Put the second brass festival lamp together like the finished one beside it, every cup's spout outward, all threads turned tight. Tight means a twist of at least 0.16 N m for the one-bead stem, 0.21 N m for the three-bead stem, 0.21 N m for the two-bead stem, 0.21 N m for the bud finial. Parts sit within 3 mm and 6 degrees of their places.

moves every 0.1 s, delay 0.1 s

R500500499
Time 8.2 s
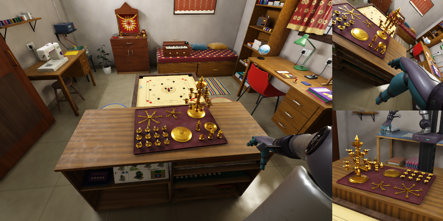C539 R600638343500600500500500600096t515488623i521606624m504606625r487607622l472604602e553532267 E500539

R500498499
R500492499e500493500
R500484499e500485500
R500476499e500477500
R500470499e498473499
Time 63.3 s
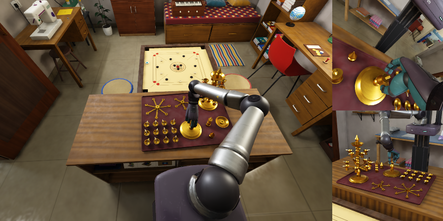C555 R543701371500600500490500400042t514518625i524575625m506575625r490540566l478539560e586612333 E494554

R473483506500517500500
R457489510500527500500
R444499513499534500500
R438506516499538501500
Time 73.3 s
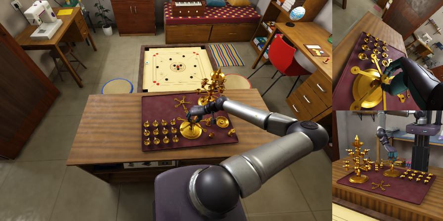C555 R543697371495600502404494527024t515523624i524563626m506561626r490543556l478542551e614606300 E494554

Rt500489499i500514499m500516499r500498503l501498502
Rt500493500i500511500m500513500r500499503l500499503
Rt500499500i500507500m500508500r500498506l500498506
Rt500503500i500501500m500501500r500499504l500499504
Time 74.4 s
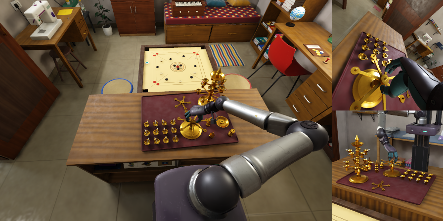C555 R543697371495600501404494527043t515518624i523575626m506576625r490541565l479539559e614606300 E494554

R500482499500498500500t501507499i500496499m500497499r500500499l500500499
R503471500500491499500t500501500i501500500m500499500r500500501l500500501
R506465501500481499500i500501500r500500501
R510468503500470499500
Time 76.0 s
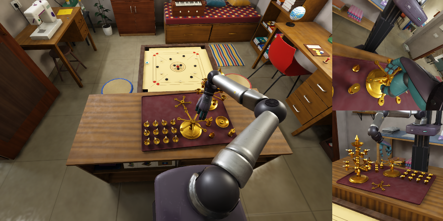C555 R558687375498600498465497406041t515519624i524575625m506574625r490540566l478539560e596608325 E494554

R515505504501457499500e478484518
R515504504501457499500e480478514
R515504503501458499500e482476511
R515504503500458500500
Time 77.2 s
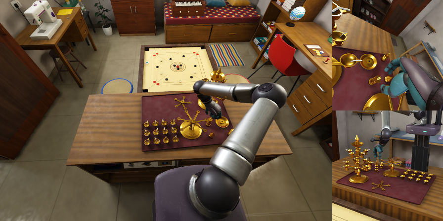C555 R574694380500600500590500456041t515519624i524575625m506574625r490540566l478539560e588592330 E494554

hold
hold
R500500499
hold
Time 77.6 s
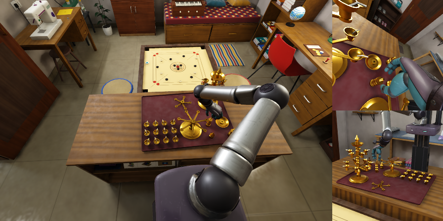C555 R575697380500600499595500470041t515519624i524575625m506574625r490540566l478539560e589592329 E494554

hold
R500505499
R500510499501500500500
R500515499e501514503
R500515500
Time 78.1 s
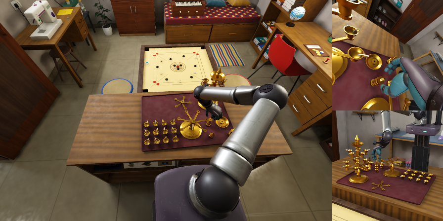C555 R575699380500600500595500470041t515519624i524575625m506574625r490540566l478539560e589593329 E494554

R500515499
R500514499
R500515499t500505500i500497500m500497500r500500499l501500499
R500513499t500503500r500499500
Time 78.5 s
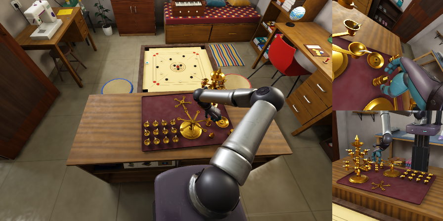C555 R575704380500600500595500470040t515519624i524575625m506574625r490540566l478539560e589597330 E494554

R499509499t500507499i499496499m500496499r500500499
Rt500499500i499500500m500499500r500500501
Ri500500501m500501500
Rt500502501i501497501m500496501
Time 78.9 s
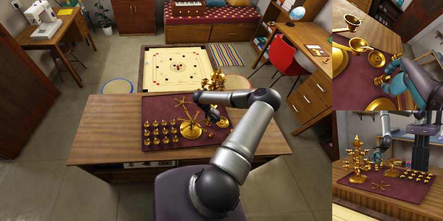C555 R575707380500600500595500470033t515523624i523572625m506571625r490540566l479539559e588600331 E494554

R500500499i501495500
Ri500493499m500495500
Rt500505500i500494500m500494500
Rt500505500i500495500m500494500
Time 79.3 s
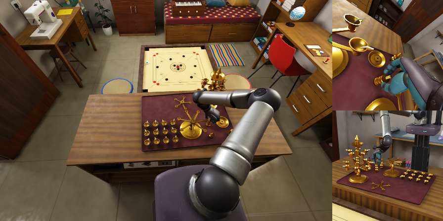C555 R575707380500600500595500470025t515526625i524566625m506566626r490540566l479539559e588600331 E494554

Rt499500500i500498500m500500499
Rt500508498i499497499m500496498r500500499
Rt501517495i498494498m499493497r500500497l500500498
Rt502522493i498490497m499489496
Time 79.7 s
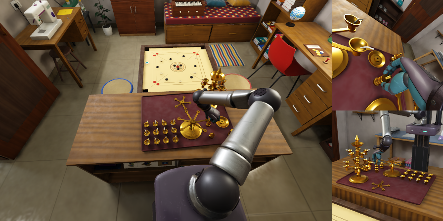C555 R575707380500600500595500470022t515527625i524564626m506565625r490540566l479539559e588600331 E494554

Rr500500497l500500497
Rt502521493i499489496m500488495r500500497
Rr500500497l501501498
Rm500489496r500500497l501501498
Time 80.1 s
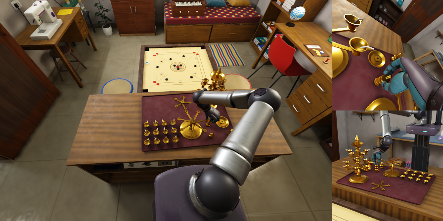C555 R575707380500600500595500470020t515529624i524563625m506564625r490540562l479540556e588600331 E494554

hold
Ri498490497r500500497l500500498
hold
Rr500501498l500500498
R500493499500499500500
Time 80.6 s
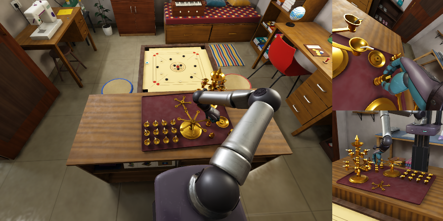C555 R575707380500600500595500470020t515529624i524563625m506564625r491540558l479540553e588600331 E494554

R500483499500497500500
R500468499500494500500r499501499l500501499
R500454499500491500500
R499442499500489500500
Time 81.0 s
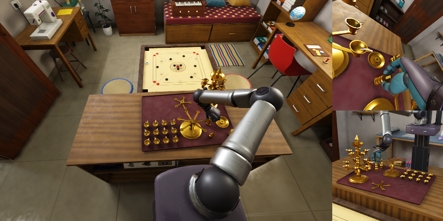C555 R575703380500600500596500473020t515529624i524563625m506564626r490541557l479541552e589596330 E494554

R498436499500486500500r500502499e506455478
R492435497500483500500
R485438494500478500500
R474444491500472500500
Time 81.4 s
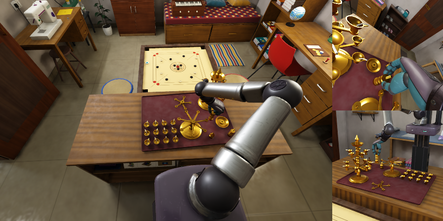C555 R575684380499600500599501488020t515529624i524563625m506564626r490543556l478541551e591581323 E494554

R462453488500466500500
R453465485500463500500e495468480
R447476483500460500500e495477485
R446490483500461500500
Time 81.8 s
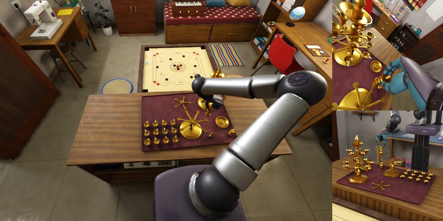C555 R564667377500600500597500524020t515529624i524563625m506564626r490543556l478541551e589567315 E494554

R449503483500463500500
R459515487500471500500
R474522491500482500500
R488521495
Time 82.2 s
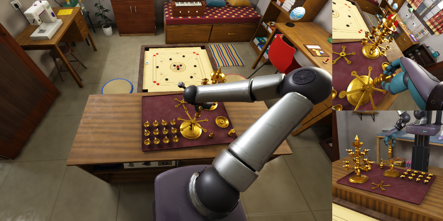C555 R547667372500600500578500562020t515529624i524563625m506564626r490543556l478541551e588564314 E494554

R495513498500497501500
R499505498
hold
hold
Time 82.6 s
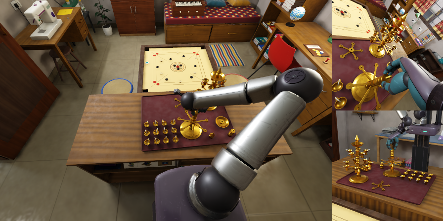C555 R543673371500600500573501568020t515529624i524563625m506564626r490543556l478541551e587567317 E494554

R500499499
hold
hold
hold
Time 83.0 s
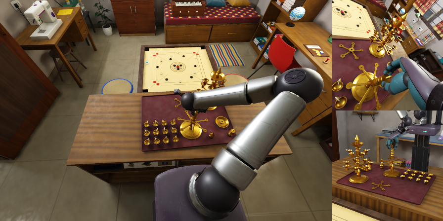C555 R543673371499600500573501568020t515529624i524563625m506564626r490543556l478541551e587567317 E494554

R501499500
hold
hold
hold
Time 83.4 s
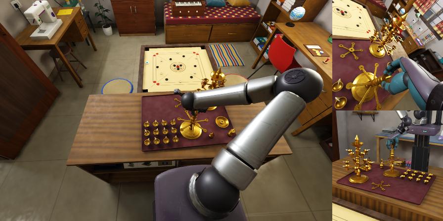C555 R544673371499600500573501568020t515529624i524563625m506564626r490543556l478541551e587567317 E494554

hold
R500499499
R500501499
R500502499
R500503499e503506502
R500504499
